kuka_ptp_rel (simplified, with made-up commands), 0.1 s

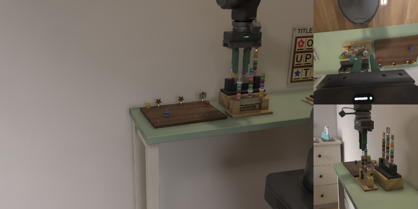R joints -21 16 94 0 70 18, 451 84 998, 0 0 -100, -6 100 0, 24. Torso joints 387. Camera -578 574 1262, 93 -19 -33, -21 -98 -1

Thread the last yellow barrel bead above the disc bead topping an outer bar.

PTP_REL {A1 -1.96, A2 1.19, A3 -1.49, A4 0.00, A5 0.30, A6 4.47}
GRIP(21.5)
